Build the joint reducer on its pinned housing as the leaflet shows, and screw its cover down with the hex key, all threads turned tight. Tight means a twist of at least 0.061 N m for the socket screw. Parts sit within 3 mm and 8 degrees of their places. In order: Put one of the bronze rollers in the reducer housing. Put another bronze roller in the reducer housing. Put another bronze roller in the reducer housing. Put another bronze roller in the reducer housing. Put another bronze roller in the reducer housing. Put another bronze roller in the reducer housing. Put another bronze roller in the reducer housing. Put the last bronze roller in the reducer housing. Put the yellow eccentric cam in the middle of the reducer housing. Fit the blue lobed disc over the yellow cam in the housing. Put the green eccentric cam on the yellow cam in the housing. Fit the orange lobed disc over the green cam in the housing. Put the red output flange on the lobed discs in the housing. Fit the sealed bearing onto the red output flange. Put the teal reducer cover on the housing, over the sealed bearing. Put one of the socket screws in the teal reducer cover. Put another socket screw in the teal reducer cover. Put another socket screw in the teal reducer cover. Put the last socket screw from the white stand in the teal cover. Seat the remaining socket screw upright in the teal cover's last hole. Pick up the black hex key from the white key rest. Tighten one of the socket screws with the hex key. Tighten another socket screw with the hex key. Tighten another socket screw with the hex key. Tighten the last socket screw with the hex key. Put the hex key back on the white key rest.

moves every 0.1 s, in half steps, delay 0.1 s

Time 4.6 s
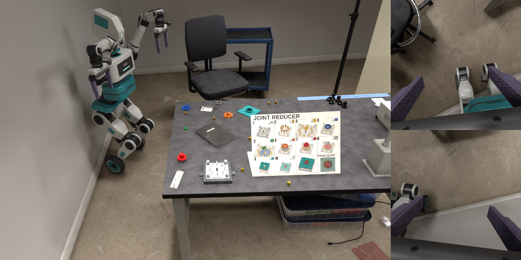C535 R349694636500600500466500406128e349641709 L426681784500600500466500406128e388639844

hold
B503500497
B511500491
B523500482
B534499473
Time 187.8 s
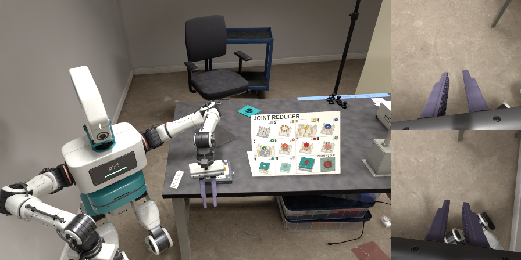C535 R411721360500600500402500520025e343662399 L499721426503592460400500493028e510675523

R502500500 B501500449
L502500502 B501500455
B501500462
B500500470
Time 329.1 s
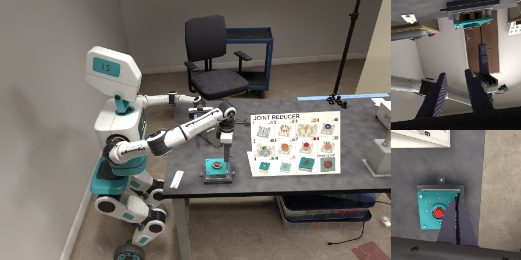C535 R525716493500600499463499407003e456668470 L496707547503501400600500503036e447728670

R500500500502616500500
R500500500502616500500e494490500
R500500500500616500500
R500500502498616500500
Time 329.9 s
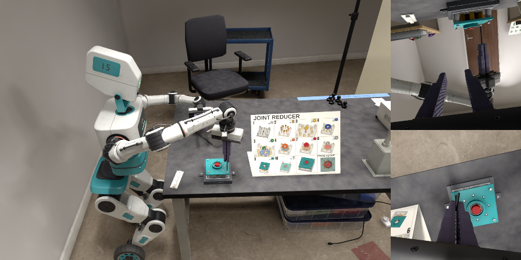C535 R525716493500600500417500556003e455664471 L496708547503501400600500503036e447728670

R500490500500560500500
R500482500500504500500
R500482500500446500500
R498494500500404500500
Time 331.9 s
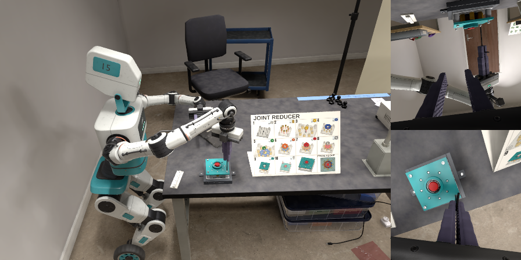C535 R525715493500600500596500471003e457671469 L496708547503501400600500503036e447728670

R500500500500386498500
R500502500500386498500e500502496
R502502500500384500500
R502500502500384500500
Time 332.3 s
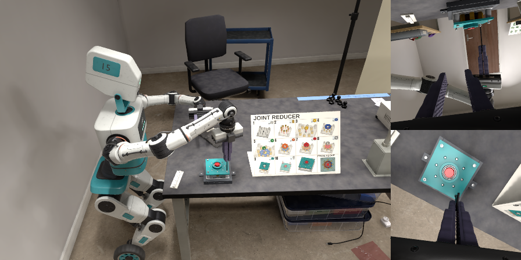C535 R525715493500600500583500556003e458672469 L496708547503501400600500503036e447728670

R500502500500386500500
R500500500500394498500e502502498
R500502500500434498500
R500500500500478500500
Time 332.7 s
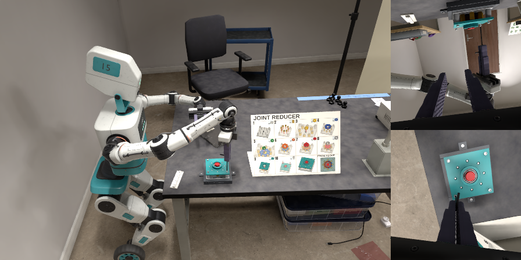C535 R525715493500600500525500597003e458673469 L496708547503501400600500503036e447728670

hold
hold
R500502500
R500504498
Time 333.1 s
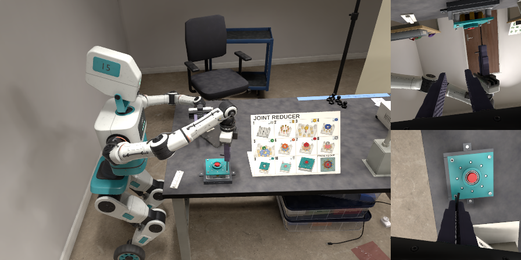C535 R525715493500600500524500597003e458673469 L496708547503501400600500503036e447728670

R502506498
R500508500
R500506500
hold
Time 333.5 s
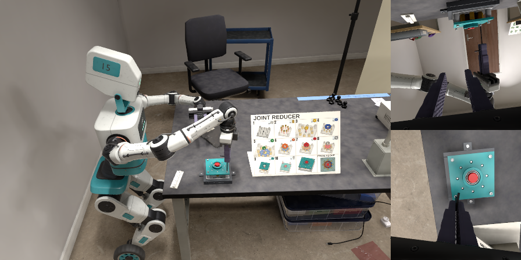C535 R525716493500600500524500597003e458674468 L496708547503501400600500503036e447728670

hold
R500502500500550500500
R498500500500598500500e496492498
R498500500500614500500
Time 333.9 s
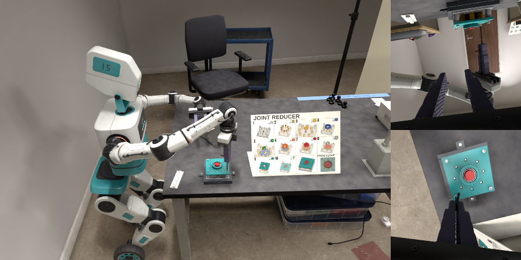C535 R525716493500600500558500581003e458673468 L496708547503501400600500503036e447728670

R498500502500616502500
R498502502500616502500e498492504
R498502502500616500500
R498502502502616500500
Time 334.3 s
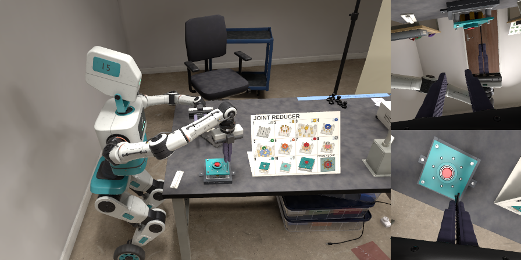C535 R525716493501600499600499506003e457672468 L496708547503501400600500503036e447728670

R500502502502616502500e498494504
R500502502502616502500
R500500502500616500500
R500502502502616500500e496492500
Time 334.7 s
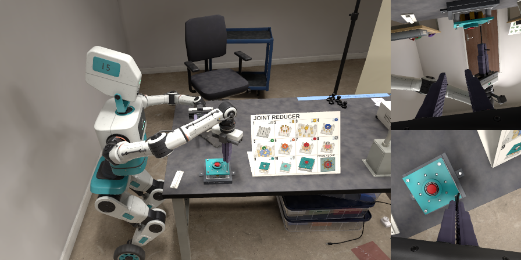C535 R525716493500600499567499426003e457671469 L496708547503501400600500503036e447728670

R500502502502616500500
R500502502502616500500
R500500502500616500500e496490502
R502500500500616500500
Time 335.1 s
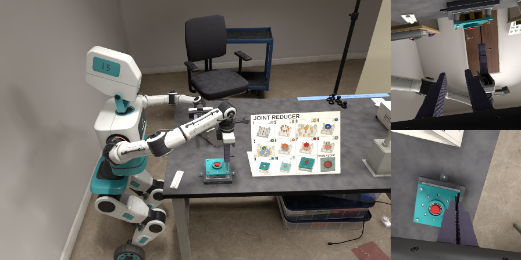C535 R525716493500600500484500401003e456669469 L496708547503501400600500503036e447728670

R500502500500616500500
R500502500502616500500e494490502
R500500500502616500500
R502500502500616500500
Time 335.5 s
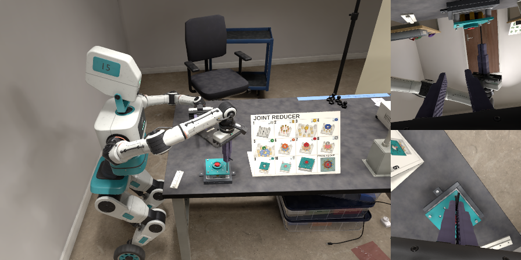C535 R525716493500600500413500450003e455667470 L496708547503501400600500503036e447728670

R500502502500616500500e498490504
R500502500500616500500
R500500500500616500500e496490506
R500500500500616500500
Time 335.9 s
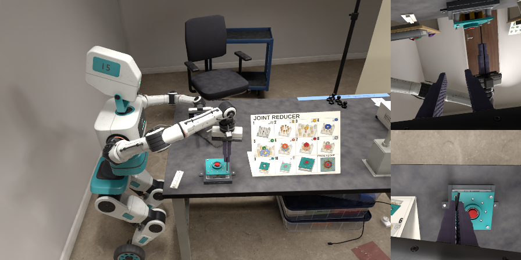C535 R525716493500600500407500536003e455665471 L496708547503501400600500503036e447728670

R500500500500606500500e497490508
R500490500502560500500
R500482500500504500500
R500482500500446500500
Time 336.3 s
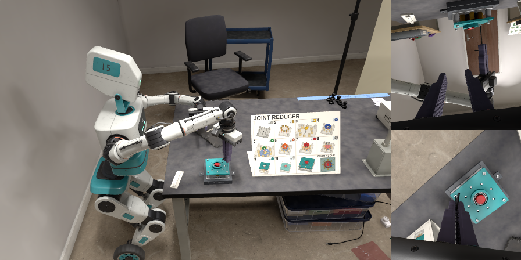C535 R525714493500600500432500573003e454663473 L496708547503501400600500503036e447728670

R500494500500404500500e504504500
R500500498500388500500
R498500500500386500500
R498502500500386500500e504508496
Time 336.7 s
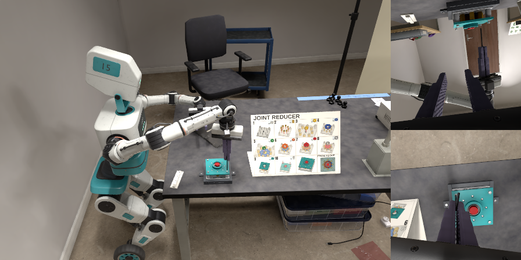C535 R525714493500600500400500502003e455665471 L496708547503501400600500503036e447728670

R500502500500384500500
R500500500498384500500
R500502498498386500500e504508498
R500502498500386500500
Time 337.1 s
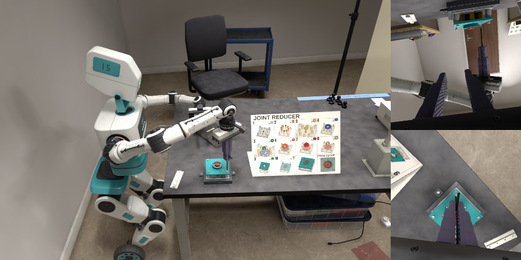C535 R525714493500600500435500424003e456667471 L496708547503501400600500503036e447728670

R500500500500386500500
R500502500500386500500e502506498
R500502500500386500500
R500500498500384500500
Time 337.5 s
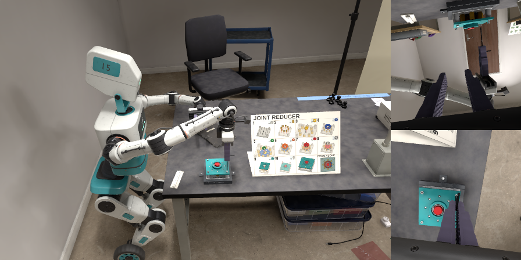C535 R525714493500600500517500401003e457669470 L496708547503501400600500503036e447728670

R500502498500384500500e502506498
R500502500500386498500
R500500500500386498500
R502502500500386500500e504506502
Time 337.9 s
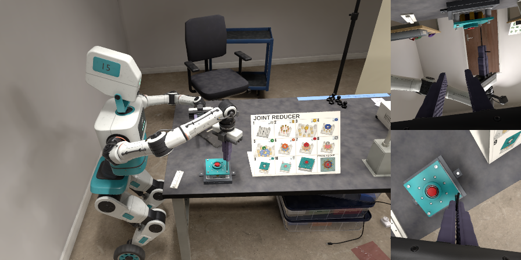C535 R525714493500600500587500451003e457671469 L496708547503501400600500503036e447728670

R502502500498386500500
R500500502500384498500
R500502500500384500500e500504498
R502502498500386500500
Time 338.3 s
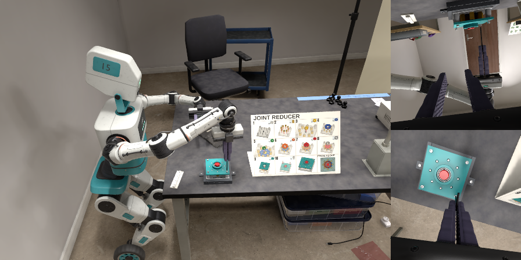C535 R525715493500600500593500536003e458672469 L496708547503501400600500503036e447728670

R502500500500386498500
R500502500500386498500
R500502500500394500500e500502500
R500500500500434500500
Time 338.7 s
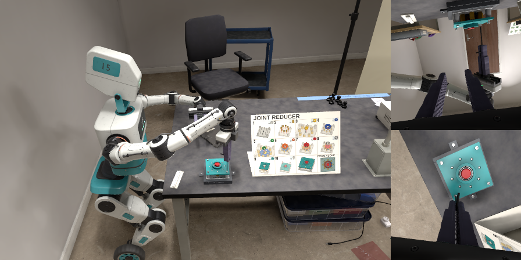C535 R525715493500600500534500594003e458673469 L496708547503501400600500503036e447728670

R500498502500476500500
R500500500
hold
hold
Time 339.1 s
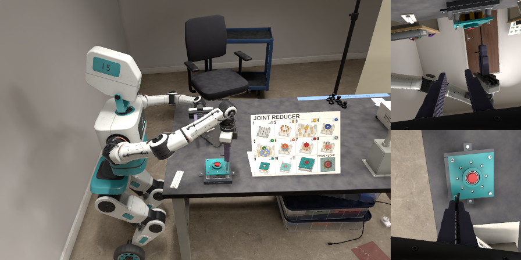C535 R525715493500600500524500597003e458673469 L496708547503501400600500503036e447728670

hold
R500502500
R502504500
R502506500
R500508500
hold
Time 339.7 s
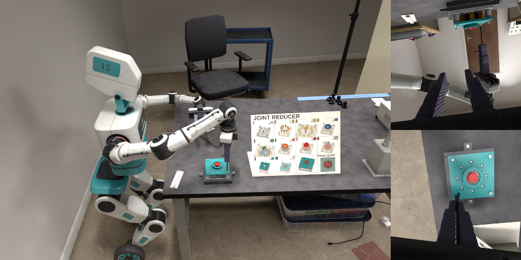C535 R525716493500600500524500597003e458674468 L496708547503501400600500503036e447728670

hold
R500502500500550500500
R498500500500600500500
R498500500500616500500e496492500
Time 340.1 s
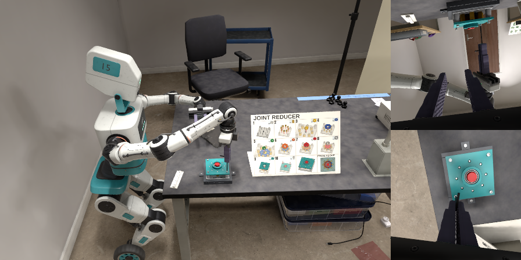C535 R525716493500600500549500587003e458674468 L496708547503501400600500503036e447728670

R498500500500616502500
R500500500500616502500
R498500500500616500500e498492500
R498500500502616500500
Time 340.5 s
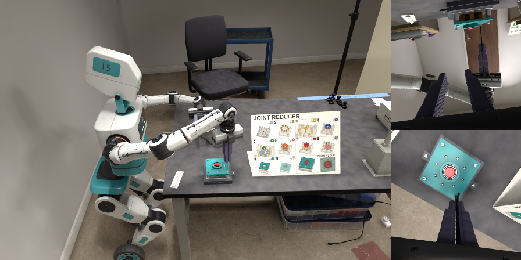C535 R525716493500600499599500517003e458672468 L496708547503501400600500503036e447728670

R500502500502616500500e496490500
R500500502500616502500
R500500502500616500500
R500500502500616500500e496494500
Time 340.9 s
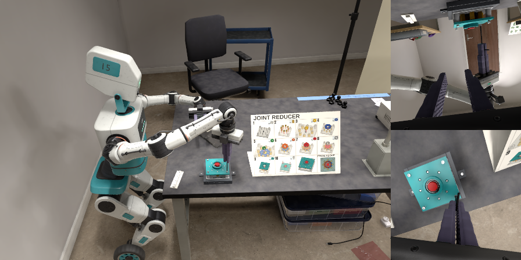C535 R525716493500600499575500434003e457671469 L496708547503501400600500503036e447728670

R500500500502616500500
R500500502500616500500e494490502
R500500502500616500500
R500500502500616500500
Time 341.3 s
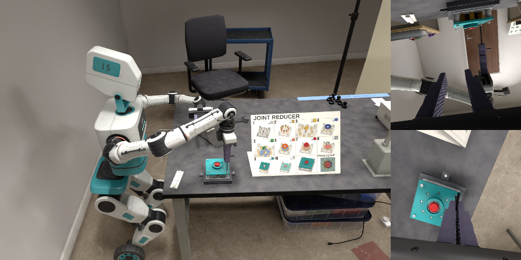C535 R525716493500600500495500400003e456669469 L496708547503501400600500503036e447728670

R500500500500616500500e494490502
R500500500500616500500
R500500500500616500500
R500500500500616500500e494488504
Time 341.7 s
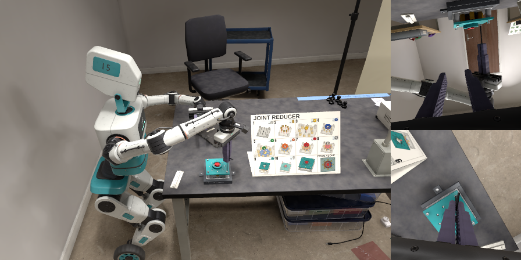C535 R525716493500600500419500441003e456667470 L496708547503501400600500503036e447728670

R500500500500616500500
R500500500500616500500
R500500500500616500500e496490506
R500500500500616500500
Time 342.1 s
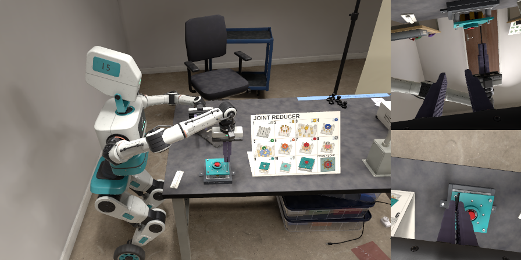C535 R525717493500600500403500526003e455665471 L496708547503501400600500503036e447728670

R500500500500606500500
R500490500500560500500e499490510
R500482500500502502500e501492514
R500480500500446500500e502498506
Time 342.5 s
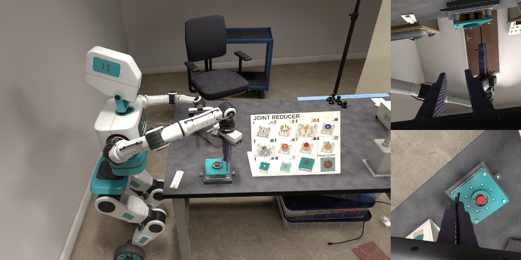C535 R525715493500600500434500575003e454663473 L496708547503501400600500503036e447728670

R500494500500404500500e502504498
R500500500500388500500
R498502500500386500500
R498502498500386500500
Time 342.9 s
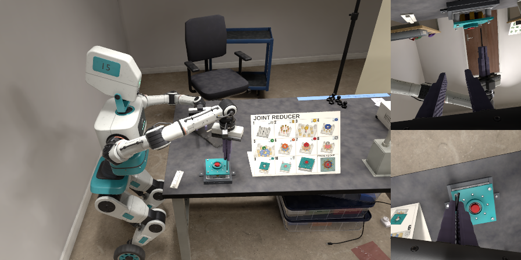C535 R525714493500600500401500513003e455665471 L496708547503501400600500503036e447728670

R500502498500386500500e502506498
R500502500500386500500
R500500502500386500500
R500502500500386500500e502508496
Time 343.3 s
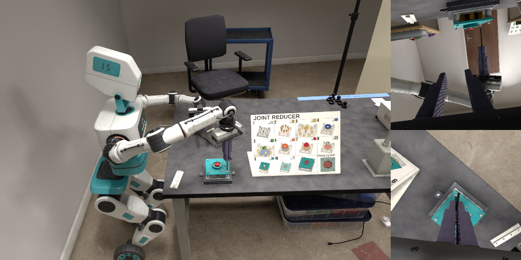C535 R525714493500600500427500432003e456667471 L496708547503501400600500503036e447728670

R500502498500384500500
R500500498500384498500
R500502500500386498500e500506496
R500502500498386500500
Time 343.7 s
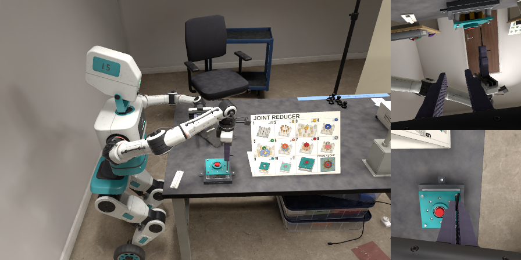C535 R525714493500600501506501400003e456669469 L496708547503501400600500503036e447728670

R500500500498386500500
R500502500500386500500e502504496
R500502498500384500500
R500500500500384500500
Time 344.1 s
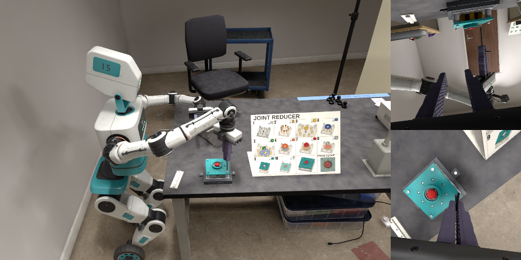C535 R525715493500600500581500441003e457670469 L496707547503501400600500503036e447728670

R502502500500386500500
R502502500500386498500e500504498
R500502500500386498500
R500500500500386500500
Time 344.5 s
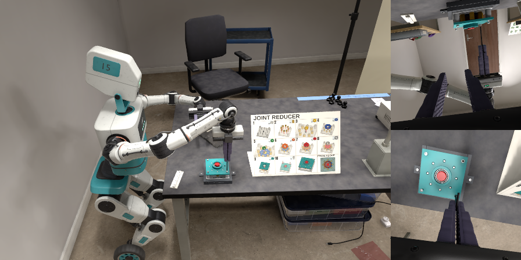C535 R525715493500600500597500525003e458672469 L496708547503501400600500503036e447728670

R500502500500384500500e502504498
R500502502500384500500
R500500500500394500500
R502500500500434500500
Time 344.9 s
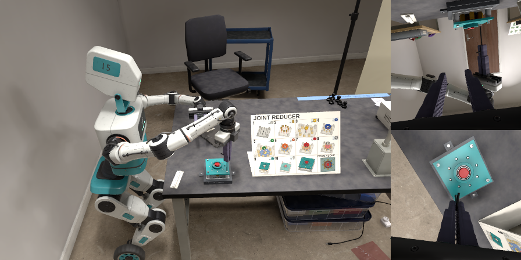C535 R525715493500600500543500590003e459674469 L496707547503501400600500503036e447728670

hold
hold
hold
R500502500
R500504500
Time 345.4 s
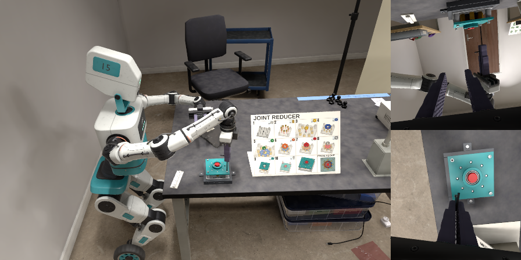C535 R525715493500600500525500597003e459674469 L496708547503501400600500503036e447728670

R500506500
R500508500
hold
hold
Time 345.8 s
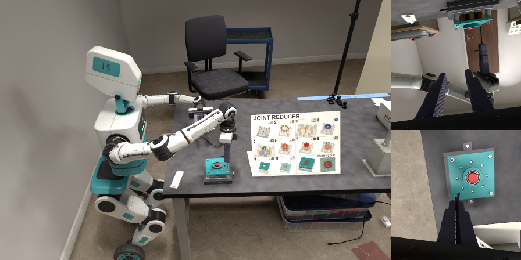C535 R525717493500600500525500597003e459675468 L496708547503501400600500503036e447728670

hold
hold
R500502500500548500500e496492500
R498502500500598500500
R498500500500614500500
